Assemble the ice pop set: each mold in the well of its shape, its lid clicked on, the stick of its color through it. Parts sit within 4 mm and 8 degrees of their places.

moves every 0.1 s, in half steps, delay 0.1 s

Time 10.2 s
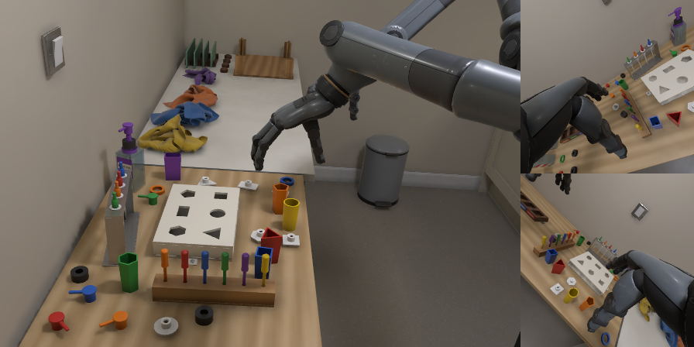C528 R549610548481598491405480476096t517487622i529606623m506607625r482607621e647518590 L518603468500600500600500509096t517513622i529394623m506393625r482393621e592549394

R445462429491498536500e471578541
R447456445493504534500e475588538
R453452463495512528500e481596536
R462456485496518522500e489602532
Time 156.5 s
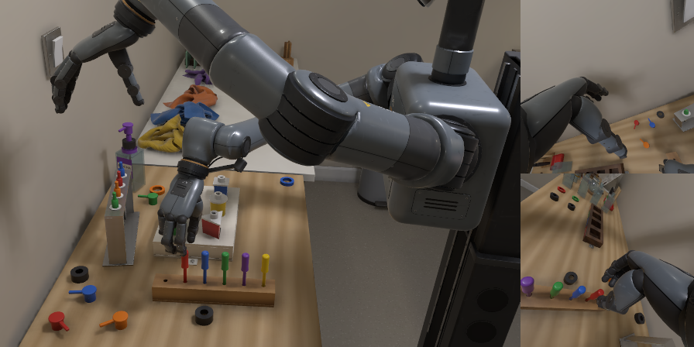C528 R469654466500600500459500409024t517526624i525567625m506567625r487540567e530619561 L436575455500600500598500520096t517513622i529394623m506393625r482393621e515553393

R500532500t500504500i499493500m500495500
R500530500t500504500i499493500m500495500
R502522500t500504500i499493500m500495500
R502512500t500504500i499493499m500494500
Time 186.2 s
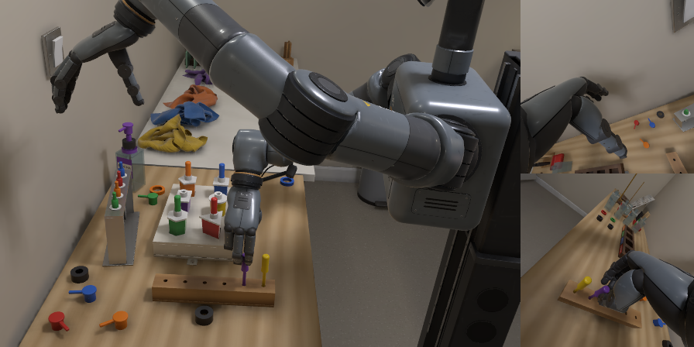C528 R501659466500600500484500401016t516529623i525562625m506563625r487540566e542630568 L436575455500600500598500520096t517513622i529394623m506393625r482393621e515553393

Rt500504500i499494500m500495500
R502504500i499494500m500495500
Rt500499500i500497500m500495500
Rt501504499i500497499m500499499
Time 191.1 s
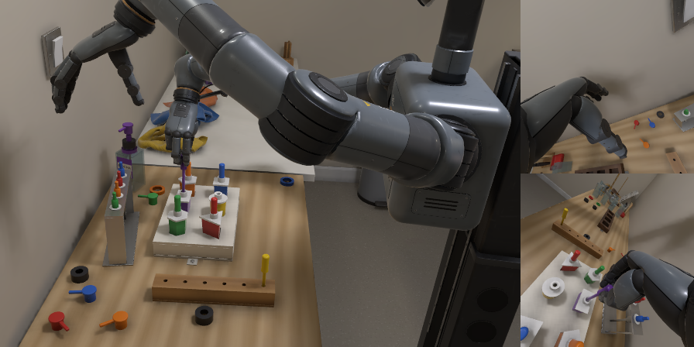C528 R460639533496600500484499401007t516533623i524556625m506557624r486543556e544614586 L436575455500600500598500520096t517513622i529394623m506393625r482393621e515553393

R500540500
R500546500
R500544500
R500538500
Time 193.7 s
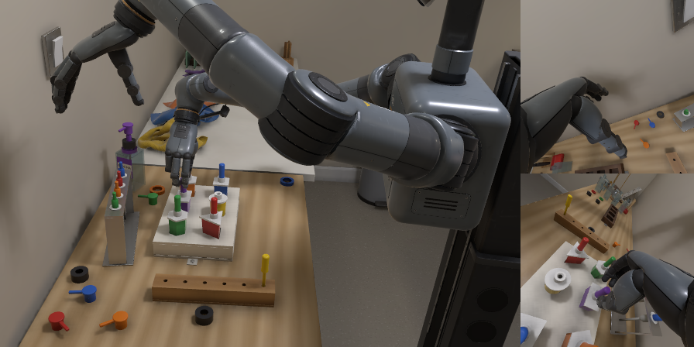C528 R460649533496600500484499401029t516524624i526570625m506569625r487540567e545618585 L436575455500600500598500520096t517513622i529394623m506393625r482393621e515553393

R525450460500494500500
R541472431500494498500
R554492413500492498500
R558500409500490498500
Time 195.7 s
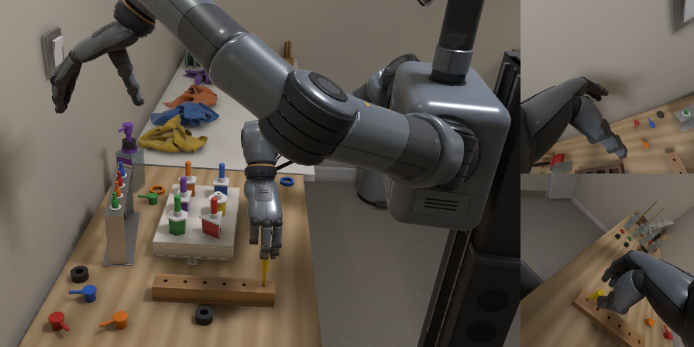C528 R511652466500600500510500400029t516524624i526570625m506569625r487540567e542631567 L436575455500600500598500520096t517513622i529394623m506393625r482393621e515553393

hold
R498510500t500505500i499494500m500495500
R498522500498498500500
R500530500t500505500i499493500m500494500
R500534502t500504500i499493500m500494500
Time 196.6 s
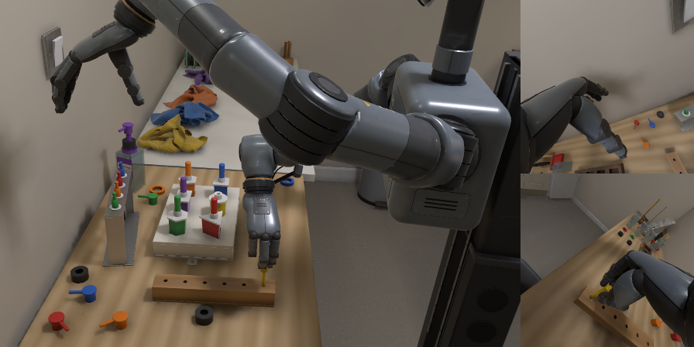C528 R511661466500600499510499401010t516532624i524557626m506558625r487540567e544633568 L436575455500600500598500520096t517513622i529394623m506393625r482393621e515553393

Rt501507498i500497498m500498498r500500499
Rt502512496i500496498m500497497r500500497
Rt501510497m500496498
Rr500500497
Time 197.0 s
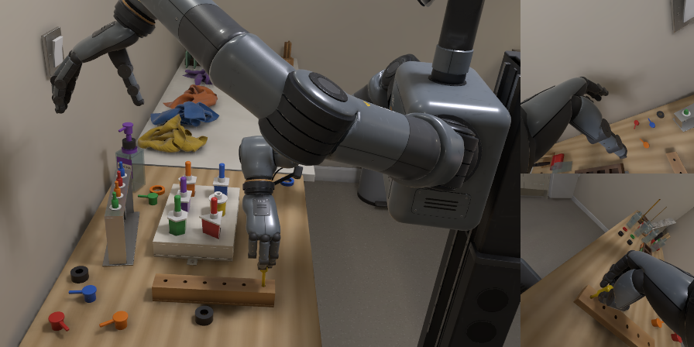C528 R511661466500600499510499401008t517533623i524556625m506558624r487540566e545633568 L436575455500600500598500520096t517513622i529394623m506393625r482393621e515553393

Rt501508498r500500497
Rr500500497
R500496500r500500497
R500478500
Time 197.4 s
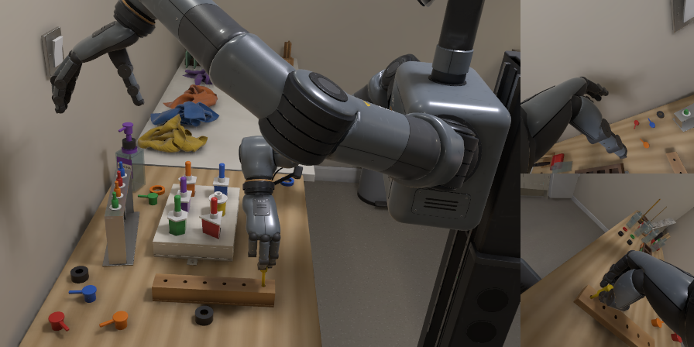C528 R511661466500600499510499401007t517533623i524556625m506558624r487540562e545633568 L436575455500600500598500520096t517513622i529394623m506393625r482393621e515553393

R500456502r500501497
R496432508500502500500
R488420518500506500500
R473432547500508500500r500501499
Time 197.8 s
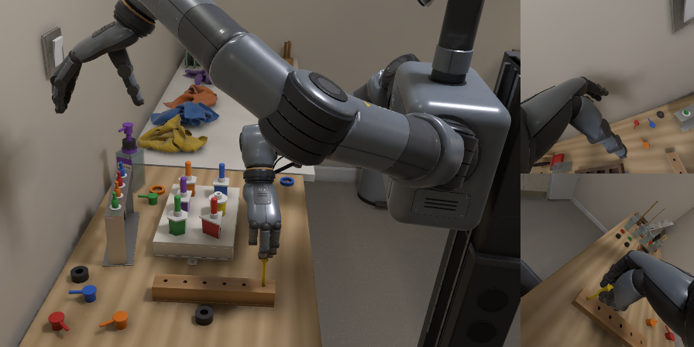C528 R510650467500600499509499400007t517533623i524556625m506558624r487541558e541629568 L436575455500600500598500520096t517513622i529394623m506393625r482393621e515553393

R457452575500510500500
R452464593500510498500
R452470597500510500500t501510497i500494498m500495498r500501499
R452472597500510500500t501512497m500494498
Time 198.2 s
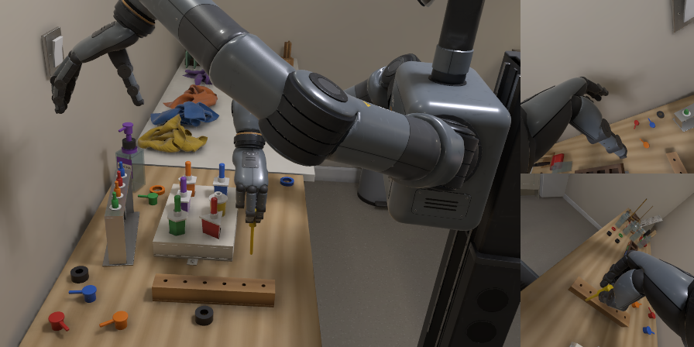C528 R501639483500600499502499400007t517533623i524556625m506558624r487542557e544624579 L436575455500600500598500520096t517513622i529394623m506393625r482393621e515553393

R454474599502510500500i499493498
R456478601502510500500t501511497i500494498
R458480601500510500500t501509497i500495498m500495498
R462482603500512498500t501508498e527486532
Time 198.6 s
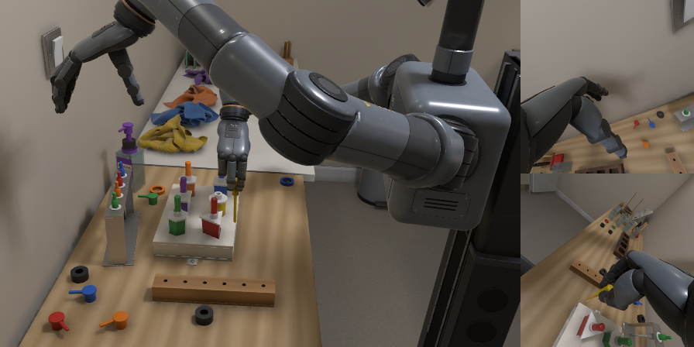C528 R493634502499600499495499400007t516534623i524556625m506558625r486543557e549620586 L436575455500600500598500520096t517513622i529394623m506393625r482393621e515553393

R464484605502512498500e527488528
R468490597502510500500e522486524
R472496585502508500500i500496499m500496498
R481504560502506500500
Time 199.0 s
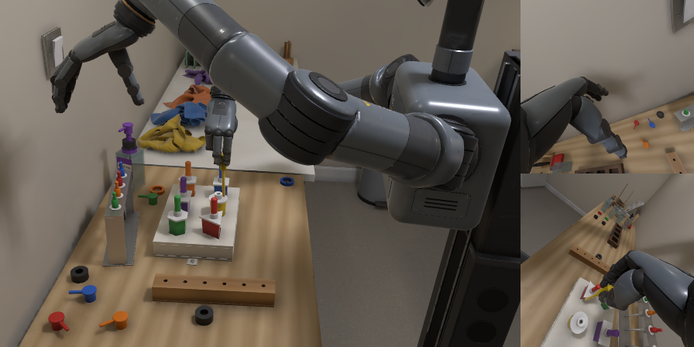C528 R485631524499600499487499401007t516533623i524555624m506558625r486543557e554617592 L436575455500600500598500520096t517513622i529394623m506393625r482393621e515553393

R491512534500504500500
R496512514
hold
hold
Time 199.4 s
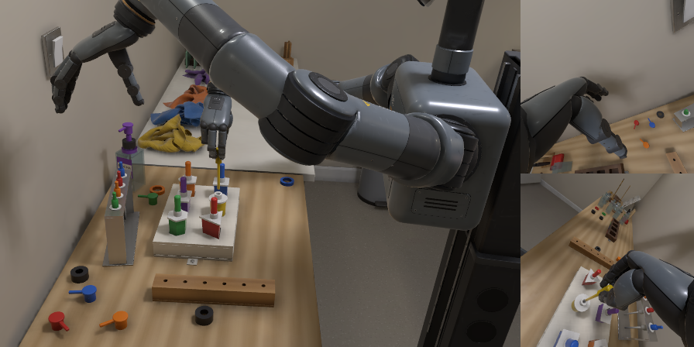C528 R482633533500600499484499401007t516533623i524556625m506558625r486543557e557617595 L436575455500600500598500520096t517513622i529394623m506393625r482393621e515553393

hold
R502502498502500502500
R504506498
R504510498502500502500
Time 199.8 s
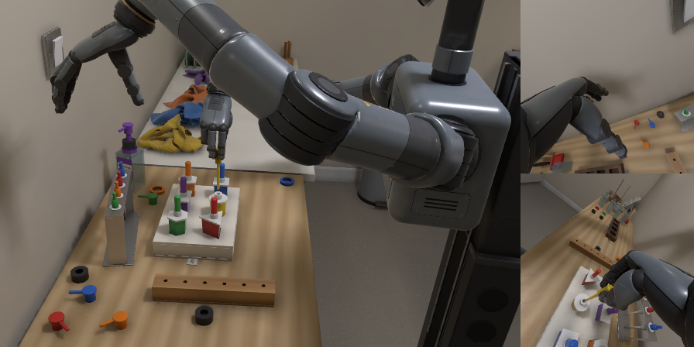C528 R482633533499600500484499401007t516533623i524556625m506558625r486543557e557617595 L436575455500600500598500520096t517513622i529394623m506393625r482393621e515553393

R504510498
R502510498
R500512498
R500512500
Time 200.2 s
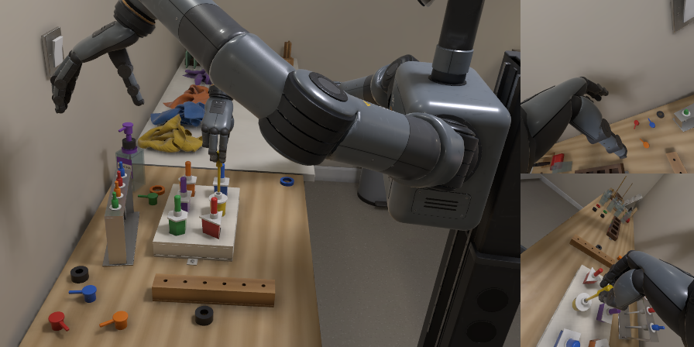C528 R482635533498600500484500401007t516533623i524556625m506558625r486543557e558618595 L436575455500600500598500520096t517513622i529394623m506393625r482393621e515553393

R500510500
R500510500
hold
hold
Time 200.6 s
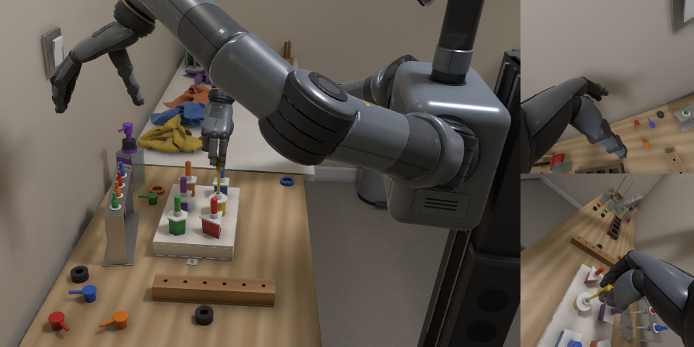C528 R482638533498600500484500401007t516533623i524556625m506558625r486543557e559619594 L436575455500600500598500520096t517513622i529394623m506393625r482393621e515553393

R500500500
hold
R502502500
R502510500
R500520500
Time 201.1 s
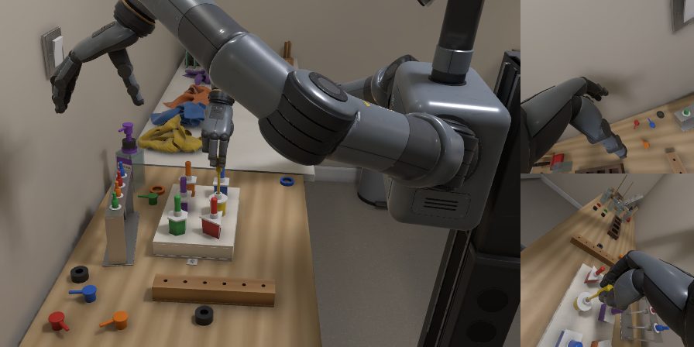C528 R482639533498600500484500401007t516533623i524556625m506558625r486543557e559619595 L436575455500600500598500520096t517513622i529394623m506393625r482393621e515553393

R500532500
R500542500
R500546500
R502546500
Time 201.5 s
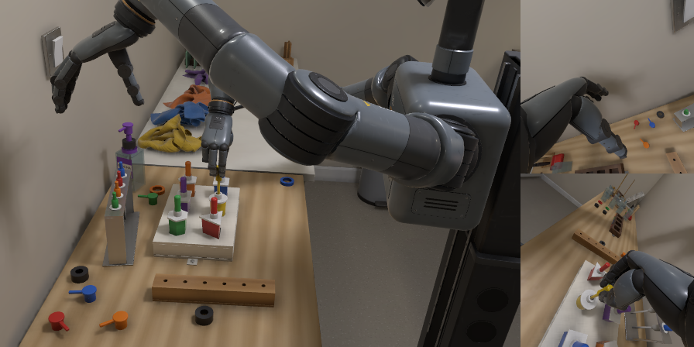C528 R482646533498600500484500401007t516533623i524556625m506558625r486543557e561621594 L436575455500600500598500520096t517513622i529394623m506393625r482393621e515553393

R502538500
R500530500
R500520500
R500514500
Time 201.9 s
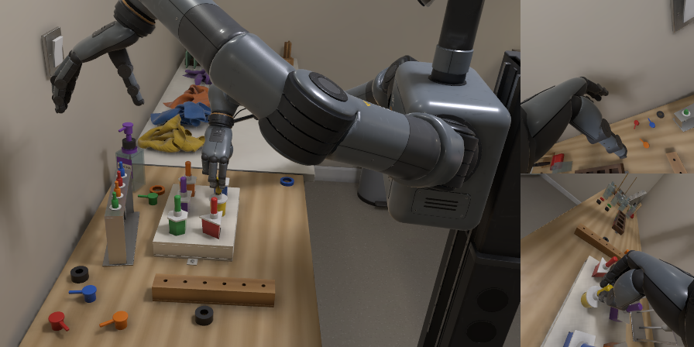C528 R482654533498600500484500401007t516533623i524556625m506558625r486543557e563624593 L436575455500600500598500520096t517513622i529394623m506393625r482393621e515553393

hold
hold
Rt500510497m500495498
Rt500508497m500496498
Rt500507498i500497499m500497499
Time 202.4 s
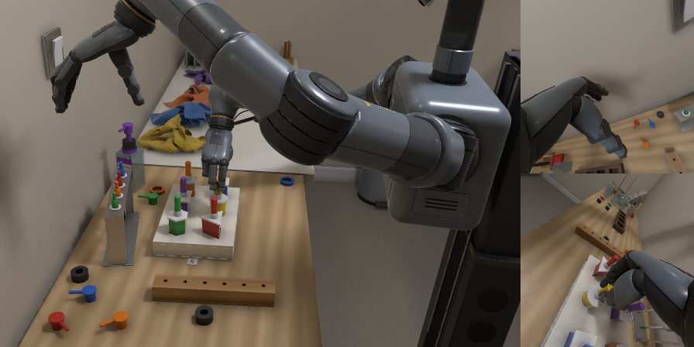C528 R482655533498600500484500401007t516533623i524556625m506558624r486543557e563624593 L437575455500600500598500520096t517513622i529394623m506393625r482393621e515553393

Rt500502500i500499500m500499500
Rt500499500i500501500m500501500
Ri500501500m500501500
R500502500t500498500i500502500m500502500
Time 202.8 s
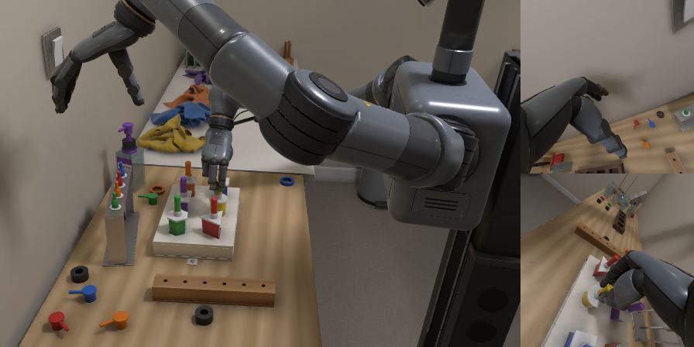C528 R482655533498600500484500401010t516532624i524556625m506559625r486543557e563624593 L437575455500600500598500520096t517513622i529394623m506393625r482393621e515553393

Rt500498500i500503500m500502500
Rt500495500i501506500m500505500r500500501
Rt501490500i501513500m500510500r500499505
Rt501486500i502517500m500515500
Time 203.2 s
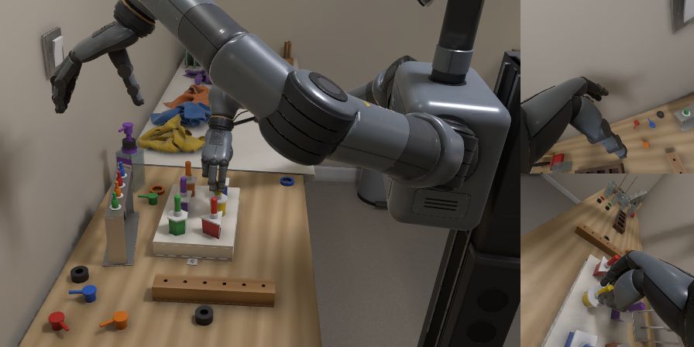C528 R482655533498600500484500401015t516529623i525560625m506562625r486543557e563624593 L436575455500600500598500520096t517513622i529394623m506393625r482393621e515553393

Rt501483500i502518500m500517500r500499505
Rt500482500i502518500m500517500r500499505
Rt500486500i501514500m500514500r500499505
Rt500493500
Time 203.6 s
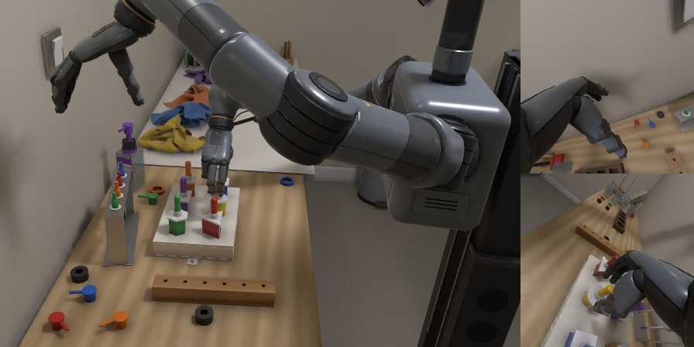C528 R482655533498600500484500401054t517511624i527581625m506581625r487541563e563624593 L436575455500600500598500520096t517513622i529394623m506393625r482393621e515553393

hold
R502498500
R510486506
R520468514
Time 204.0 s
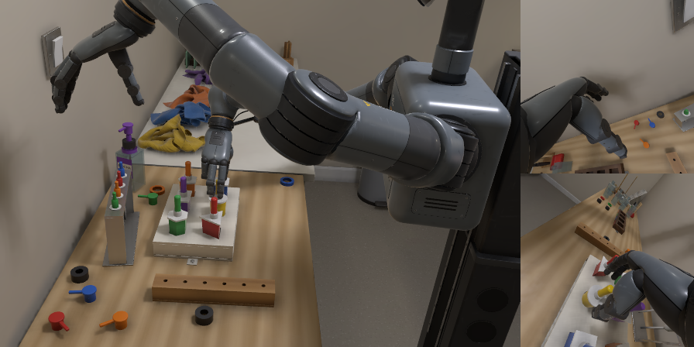C528 R483655533498600500484500401069t517504624i527589625m506590625r487541566e564624594 L436575455500600500598500520096t517513622i529394623m506393625r482393621e515553393

R532448521
R542432525
R549422529
R551420531
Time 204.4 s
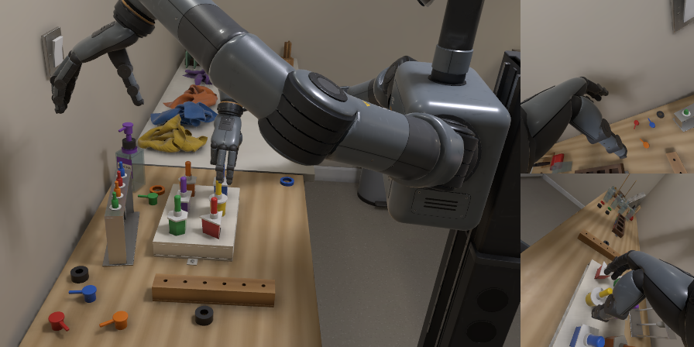C528 R489645537498600500484500401069t517504624i527589625m506590625r487541567e568620598 L436575455500600500598500520096t517513622i529394623m506393625r482393621e515553393

R547424529500500498500
R540434525498500496500
R532446521
R522462516
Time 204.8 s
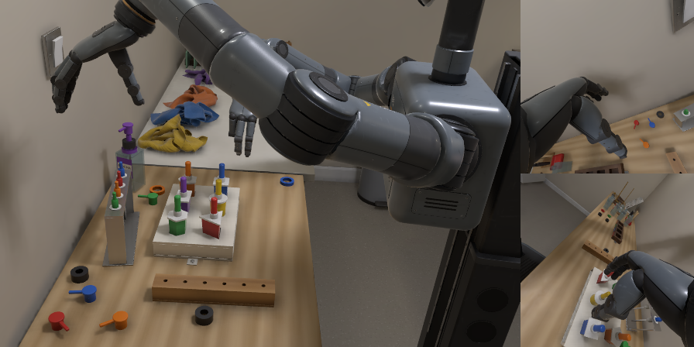C528 R499629543498600500484500401069t517504624i527589625m506590625r487541567e574614603 L437575455500600500598500520096t517513622i529394623m506393625r482393621e515553393

R512480508
hold
hold
hold
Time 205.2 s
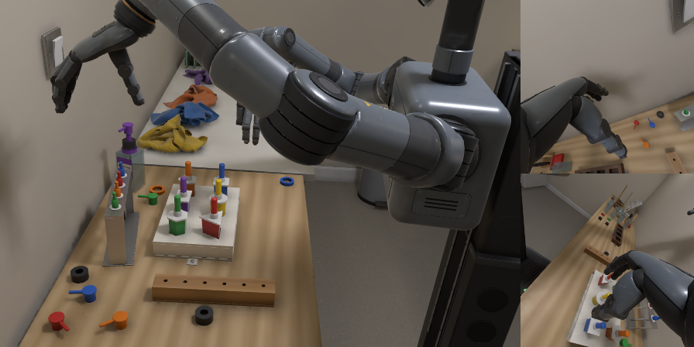C528 R502623545499600499484499401069t517504624i527589625m506590625r487541567e576612604 L437575455500600500598500520096t517513622i529394623m506393625r482393621e515553393

hold
hold
hold
hold
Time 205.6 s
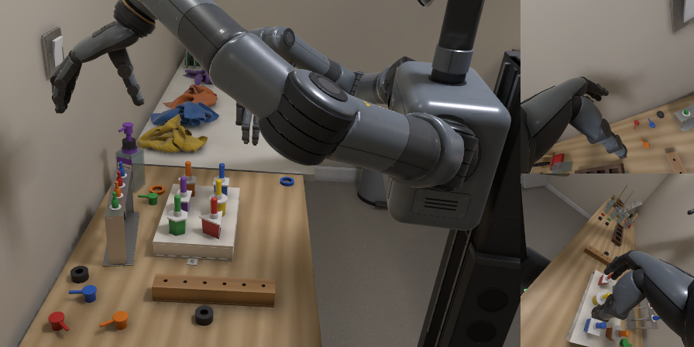C528 R502624545499600499484499401069t517504624i527589625m506590625r487541567e576612604 L436575455500600500598500520096t517513622i529394623m506393625r482393621e515553393

hold
hold
hold
hold
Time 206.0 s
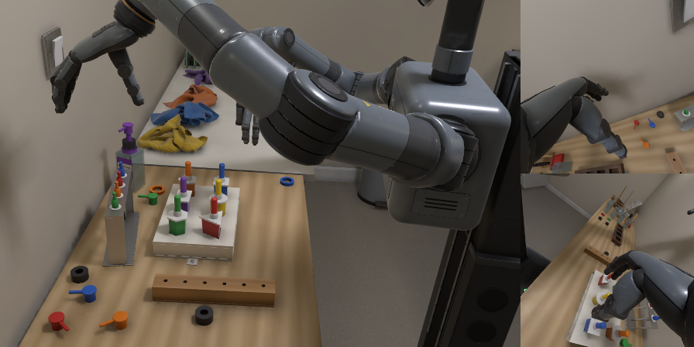C528 R502624545499600499484499401069t517504624i527589625m506590625r487541567e576612604 L436575455500600500598500520096t517513622i529394623m506393625r482393621e515553393

done
